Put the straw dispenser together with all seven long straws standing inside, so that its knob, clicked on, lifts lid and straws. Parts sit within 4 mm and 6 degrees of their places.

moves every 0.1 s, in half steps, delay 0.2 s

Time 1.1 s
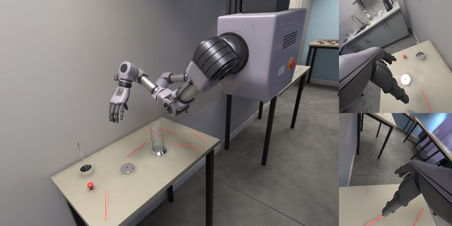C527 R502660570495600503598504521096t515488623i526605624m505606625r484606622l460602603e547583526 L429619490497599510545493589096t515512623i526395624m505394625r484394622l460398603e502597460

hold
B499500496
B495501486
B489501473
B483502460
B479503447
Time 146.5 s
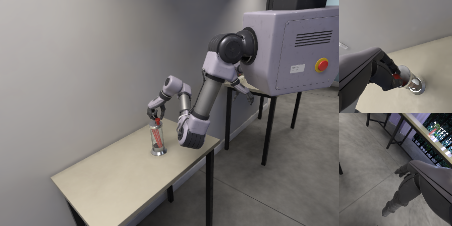C527 R618660592498600506592504462096t515488623i526605624m505606625r484606622l460602603e630583530 L475637508500600500597500477015t515472624i521447626m505436624r489460566l473463560e514619427

Lt501480492i500505498m500515493r500500497l500500498
Lt502478490i500506497m500517492l500500498
L500498500t501478491i499509496m500518492r500500497l500500498
L500494500t501479492l500500498
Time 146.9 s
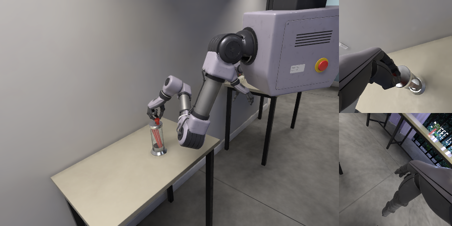C527 R618660592498600506592504462096t515488623i526605624m505606625r484606622l460602603e630583530 L475637508500600500597500477005t516464623i520453622m505436625r489460562l473463556e514619427

L500492500r500499497l500499498
L500492500t501478491r500499497l500499498
L500494500t501477491i499508497l500499498
Lr500499498
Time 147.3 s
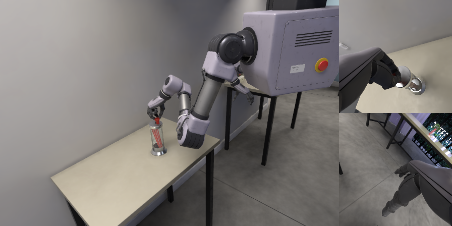C527 R618660592498600506592504462096t515488623i526605624m505606625r484606622l460602603e630583530 L475636508500600500597500477004t516465623i520455622m505437625r488459558l473462553e514618427

hold
Lt501476490i499509496m500518492r500498499l500499499
hold
Ll500499499
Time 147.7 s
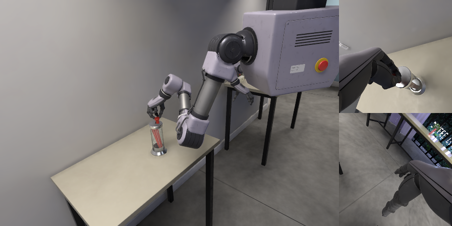C527 R618660592498600506592504462096t515488623i526605624m505606625r484606622l460602603e630583530 L475636508500600500597500477004t516465623i520455623m505437625r488458556l473462552e513618427

Lt501483494i500505498m500515494l500499499
Lt501485495i500504498m500514494
Lt500487496i500503499m500513495
L500494500t500489497i500502499m500512495
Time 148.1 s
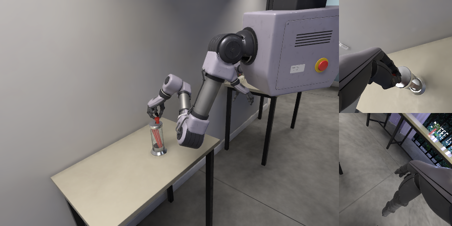C527 R618660592498600506592504462096t515488623i526605624m505606625r484606622l460602603e630583530 L475636508500600500597500477004t515465623i520456623m505437625r488457555l472460551e514618427

L501488498t500492498i500501500m500508497
L505484496t500497499m500503499
L507484493t500499500i500499500m500499500
L510488492t500500499m500499500
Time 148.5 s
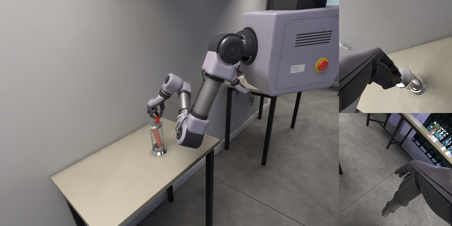C527 R618660592498600506592504462096t515488623i526605624m505606625r484606622l460602603e630583530 L475634508500600500597500477006t515467624i520456623m505438625r488457555l472460550e513618427

L507492493i500498500m500499500
L506496495t500500499i500498500m500499500
Lt500502500i500497500m500497499
Lt500506500i501490501m500493499r500501503l500501503
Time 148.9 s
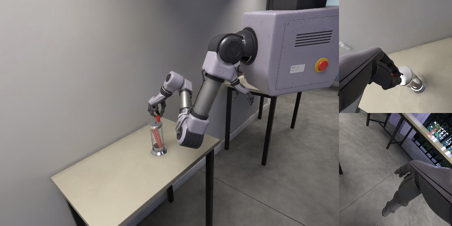C527 R618660592498600506592504462096t515488623i526605624m505606625r484606622l460602603e630583530 L477632506500600500597500476008t515468624i520455623m505436626r488457555l472460550e513618427

Lt500509501i502483502m500491500r500503506l500501504
Lt500511501i502481502m500490501r500503506l500501505
Lt500510500i502480501m500491500r500502507l500501505
Lt500506500m500495500l500501504
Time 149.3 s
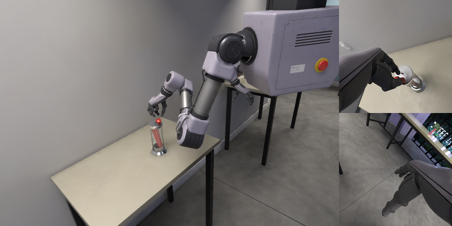C527 R618660592498600506592504462096t515488623i526605624m505606625r484606622l460602603e630583530 L477632506500600500597500477021t515473624i521446624m505429625r488458558l472461553e513618427

Lt500502500i501492500m500499499l500501504
Lm500502500r500500502
hold
Lm500502500
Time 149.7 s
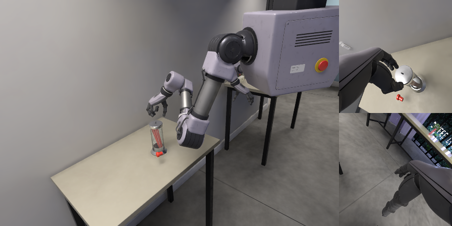C527 R618660592498600506592504462096t515488623i526605624m505606625r484606622l460602603e630583530 L477632506500600500597500477044t515482624i523426625m505422625r489460565l473462558e513618427

hold
Lm500501500
hold
hold
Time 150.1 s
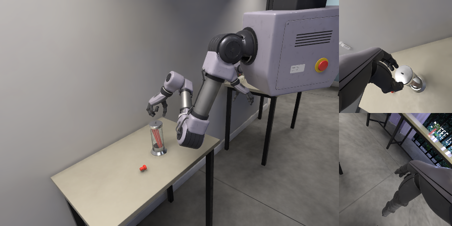C527 R618660592498600506592504462096t515488623i526605624m505606625r484606622l460602603e630583530 L477632506500600500597500477042t515482624i523425625m505424625r489460566l473462560e513618427

hold
hold
hold
hold
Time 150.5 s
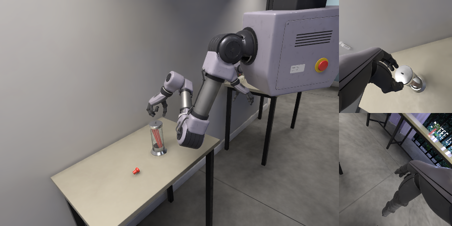C527 R618660592498600506592504462096t515488623i526605624m505606625r484606622l460602603e630583530 L477632506500600500597500477042t515482624i523425625m505424625r489460566l473462560e513618427

hold
Lt500502500i500497501m500502499
Lt500509501i501489502m500514492
Lt500520501i502479501m500525476
Lt500526499i502475499m500529460
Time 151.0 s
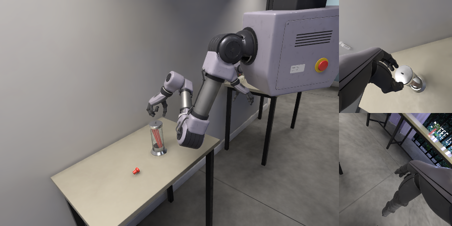C527 R618660592498600506592504462096t515488623i526605624m505606625r484606622l460602603e630583530 L477632506500600500597500477043t515483624i523424626m505426625r489460566l473462560e513618427

Lt500522498i502481498m500517461
Li501490498m500507474
hold
Lm500501495
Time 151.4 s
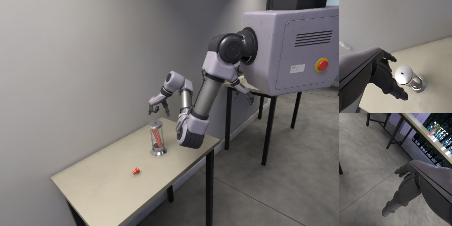C527 R618660592498600506592504462096t515488623i526605624m505606625r484606622l460602603e630583530 L477632506500600500597500477068t515509624i526396625m505456582r489460566l473462560e513618427

Lm500500498
Lt500496501i500501500
L498498499t500491501i499504501
L497494498499502502500t500488501i499507501
L491498491493506503500t500488501i499509501
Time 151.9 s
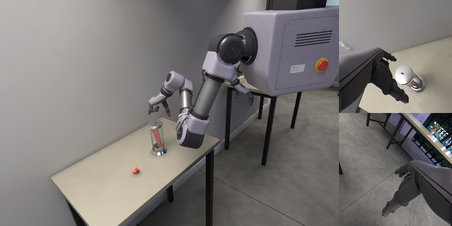C527 R618660592498600506592504462096t515488623i526605624m505606625r484606622l460602603e630583530 L477632506500600500597500477070t515511623i526396625m505457575r489460566l473462560e513618427

L485506482488508506500t500489500i499510500
L477518469481512509500t500489500i499510500
L472534460478516511500t500488500i499510500
L465546456475520514500t500494500i499510500
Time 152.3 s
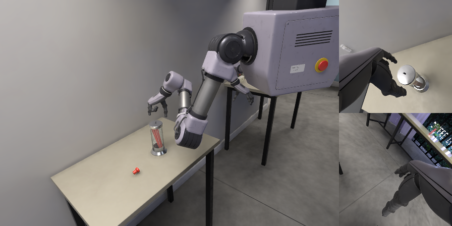C527 R618660592498600506592504462096t515488623i526605624m505606625r484606622l460602603e630583530 L475632504497600495596501473051t515497625i525406626m505456575r489460566l473462560e511617425

L463550455475522514500t500495500i499511500
L463552452475522514500i499509500
L463554452476522517500i500504500
L466556454477522518500i500503500
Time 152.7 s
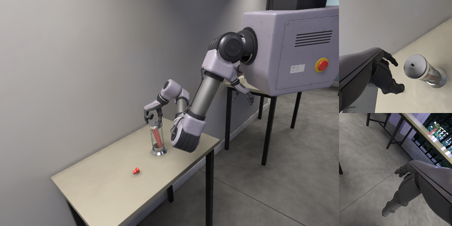C527 R618660592498600506592504462096t515488623i526605624m505606625r484606622l460602603e630583530 L468640494487597479591504460035t515487624i524419626m505456575r489460566l473462560e507613415

L469556457480522518500t500498500
L468556455479524519500i500504499
L469558457479524519500i500499500
L471560458479522519500t500498500i500499500
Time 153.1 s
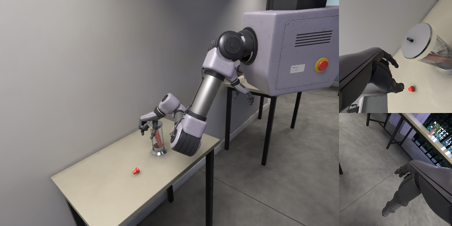C527 R618660592498600506592504462096t515488623i526605624m505606625r484606622l460602603e630583530 L459652484470589466583507444030t515485624i523424626m505456575r489460566l473462560e508610405

L473560459477520518500t500499500
L473558462477520518500
L475558463475518519500
L481556465477516516500
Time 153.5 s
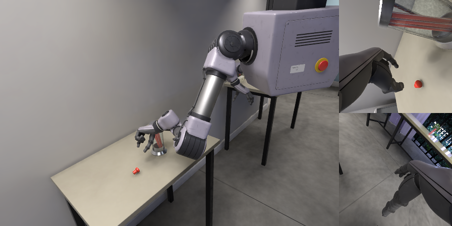C527 R618660592498600506592504462096t515488623i526605624m505606625r484606622l460602603e630583530 L452664474452577459571507430028t515483624i523424626m505456575r489460566l473462560e512609400

L486546471481512513500
L489534478484508509500
L494520488491506506500
L495508497496504502500
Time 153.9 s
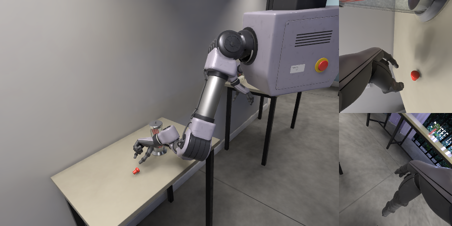C527 R618660592498600506592504462096t515488623i526605624m505606625r484606622l460602603e630583530 L447676466437561452561501421028t515483624i523424626m505456575r489460566l473462560e516612400

L498502499
hold
L500500500
hold
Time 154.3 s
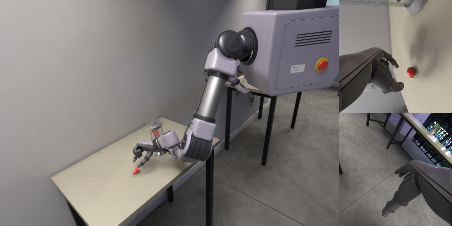C527 R618660592498600506592504462096t515488623i526605624m505606625r484606622l460602603e630583530 L446678465435559452559500419028t515483624i523424626m505456575r489460566l473462560e517612400

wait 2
L500506500
L500512500
L502520501
L502526501
L501530498
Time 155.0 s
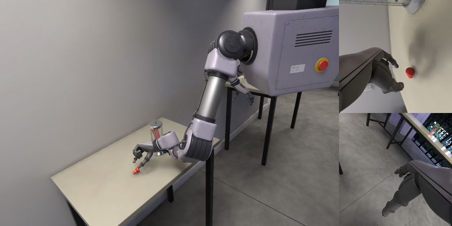C527 R618660592498600506592504462096t515488623i526605624m505606625r484606622l460602603e630583530 L446680465435559452559500419028t515483624i523424626m505456575r489460566l473462560e517613402

L498528499
L500526500
L500522500t500498500i500502500
L500518500t500495500i500506500
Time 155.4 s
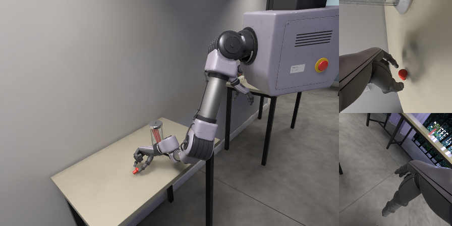C527 R618660592498600506592504462096t515488623i526605624m505606625r484606622l460602603e630583530 L446686465435559452559500420028t515483624i523424626m505456575r489460566l473462560e519615405

L500510500
L500504500t500495500i500506500
Lt500496500i500506500
Lt500496500i500506500
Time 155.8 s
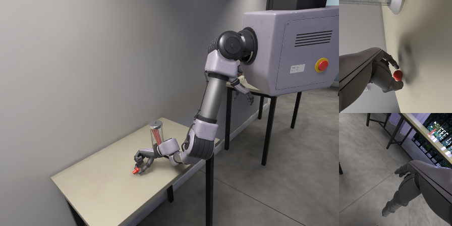C527 R618660592498600506592504462096t515488623i526605624m505606625r484606622l460602603e630583530 L446689465435559452559500419020t515478624i523430626m505456575r489460566l473462560e520615406

Lt500496500i500506500
Lt500495500i500506500
Lt500498500i500504500
Lt500496499i499505498m500500499r500500499
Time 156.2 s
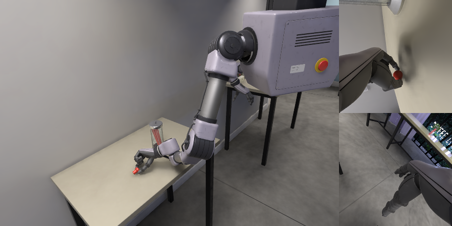C527 R618660592498600506592504462096t515488623i526605624m505606625r484606622l460602603e630583530 L446689465435559452559500419014t515475625i522436626m505456575r489460566l473462560e520615406

Lt501492498i499509497m500500497r500500497l500500497
Lt501489497i499510496
Lt502487497i499511497m500500497r500500497
Lm500500497r500500497l500500498
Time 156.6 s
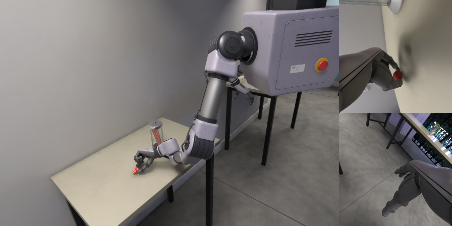C527 R618660592498600506592504462096t515488623i526605624m505606625r484606622l460602603e630583530 L446689465435559452559500419013t514474624i522438626m505456573r489460564l473462558e520615406

Lm500500497l500500498
Li499512496m500500497r500500497l500500498
Lm500500497r500500497l500500498
Lm500500497l500499498
Lm500500497r500499497l500499498
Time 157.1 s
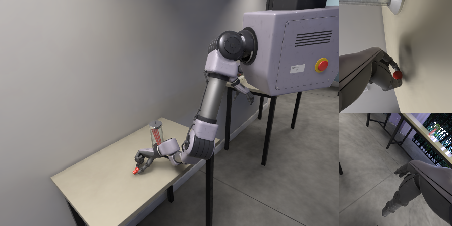C527 R618660592498600506592504462096t515488623i526605624m505606625r484606622l460602603e630583530 L446689465435559452559500419012t514474624i522438626m505456568r489460560l473462555e520615406

hold
L500492500t503487497m500500497l500499498
L500482500502498501500m500499498r500499499
L500476497506496499500
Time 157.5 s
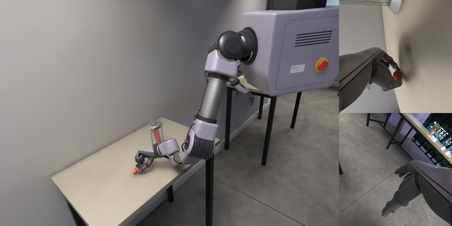C527 R618660592498600506592504462096t515488623i526605624m505606625r484606622l460602603e630583530 L446688465435559452559500419012t514474624i522438626m505456565r488459557l473461552e520615406

L500472497512494496500
L500474497519490494500r500499499l500499499
L500480497526484491500
L498488496530482492500
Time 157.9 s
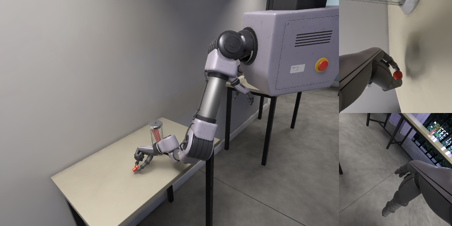C527 R618660592498600506592504462096t515488623i526605624m505606625r484606622l460602603e630583530 L446683464438563454562504422012t514474624i522438626m505455563r488458556l472460551e518613403

L499492494533482491500
L499494494531482490500
L499496494530480489500
L498496496530480489500
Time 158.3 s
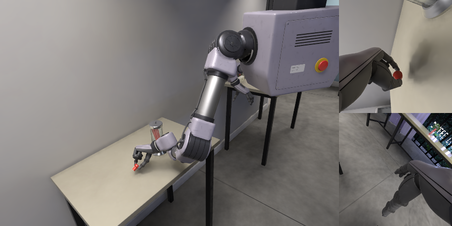C527 R618660592498600506592504462096t515488623i526605624m505606625r484606622l460602603e630583530 L446681464449578464574517434012t514474624i522438626m505455563r488457555l472460550e514609398

L498496496530480489500
L498496496530480489500
L498498496530478489500
L498498496530478489500
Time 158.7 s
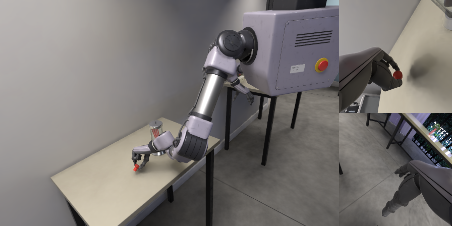C527 R618660592498600506592504462096t515488623i526605624m505606625r484606622l460602603e630583530 L446681463461589476584523451012t514474624i522438626m505455563r488457555l472460550e511606395

L498498496530478489500
L498500496530478489500
L498500496530478489500
L497500498528478488500
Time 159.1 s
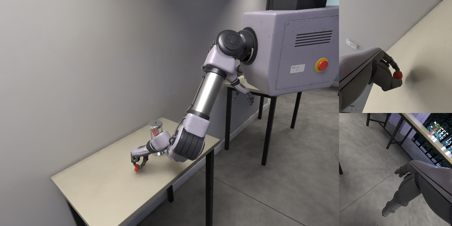C527 R618660592498600506592504462096t515488623i526605624m505606625r484606622l460602603e630583530 L446681463471595489592525469012t514474624i522438626m505455563r488457555l472460550e509603393

L495500497528476488500
L498500496528476488500
L498502496528478488500
L496502495528478488500
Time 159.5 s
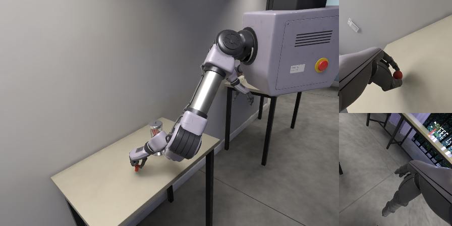C527 R618660592498600506592504462096t515488623i526605624m505606625r484606622l460602603e630583530 L446681463481598508598520493012t514474624i522438626m505455563r488457555l472460550e505599391

L496502495527476490500
L498502496527476490500
L500504497527478490500
L500504497527480490500
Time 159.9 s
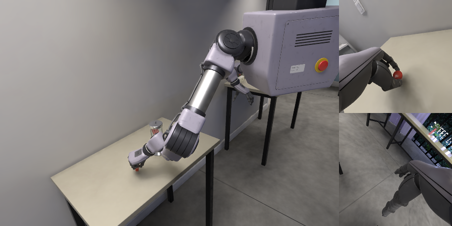C527 R618660592498600506592504462096t515488623i526605624m505606625r484606622l460602603e630583530 L446682463485596523599512511012t514474624i522438626m505455563r488457555l472460550e504597389

L500504497521484491500
L500502497515488493500
L500500500508494496500
L500500500503498500500
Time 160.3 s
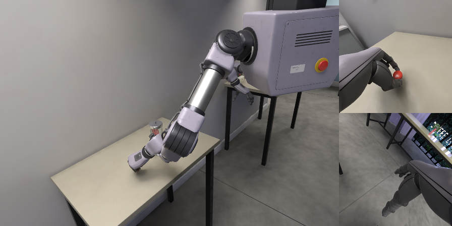C527 R618660592498600506592504462096t515488623i526605624m505606625r484606622l460602603e630583530 L446682463488592538596502526012t514474624i522438626m505455563r488457555l472460550e503595388

hold
hold
hold
hold
hold
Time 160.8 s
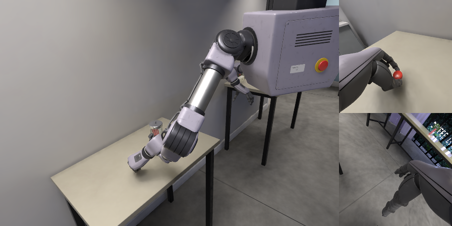C527 R618660592498600506592504462096t515488623i526605624m505606625r484606622l460602603e630583530 L446682463488591540596500528012t514474624i522438626m505455563r488457555l472460550e503595388

hold
L500506500
L500510500
L502516501
L500516500t503490498i499509497
L500514500t501497499i500503499
Lt500501500i500499500
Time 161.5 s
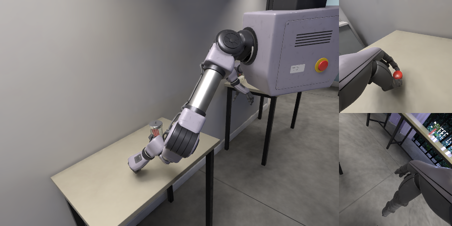C527 R618660592498600506592504462096t515488623i526605624m505606625r484606622l460602603e630583530 L446684463488591540596500528012t514474624i522438626m505455563r488457555l472460550e504597389

L500504500
Lt499501500i500499500
Li500499500
Lt499503500i500497500
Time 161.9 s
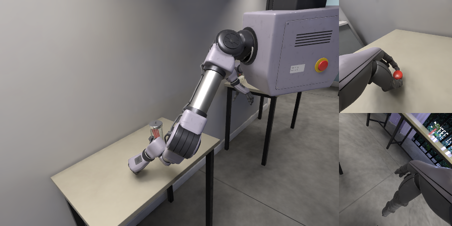C527 R618660592498600506592504462096t515488623i526605624m505606625r484606622l460602603e630583530 L446686463488591540596500528015t515475624i522436626m505455563r488457555l472460550e505599389

Lt500507500i501491500m500501503r500501503l500501503
Lt500510500i501489500m500501507r500501505l501502505
Lt501508500i501490500m500502507r500500507l501502506
Lt501503500m500500506r500501506l500502505
Li500498500m500500505r500501505l500501504
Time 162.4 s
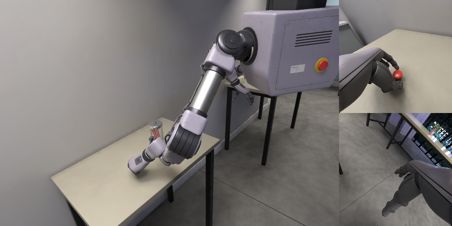C527 R618660592498600506592504462096t515488623i526605624m505606625r484606622l460602603e630583530 L446686463488591540596500528027t514483624i523427626m505457568r488458559l473461554e505599390

Lt500499500r500502504
Lt500499500l500500502
hold
hold
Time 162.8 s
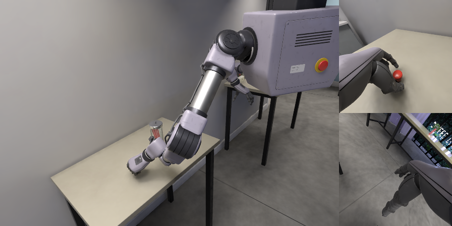C527 R618660592498600506592504462096t515488623i526605624m505606625r484606622l460602603e630583530 L446686463488591540596500528030t515484624i523423626m505457574r489460565l473463559e505599390

L500490500
L500478500
L498462499
L498452499
L500458500
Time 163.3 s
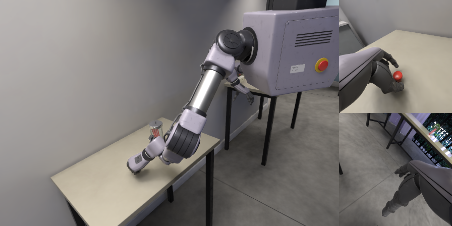C527 R618660592498600506592504462096t515488623i526605624m505606625r484606622l460602603e630583530 L446684463488591540596500528029t515484624i523423626m505457574r489460566l473462560e504597389

L502472501
L503486500
hold
hold
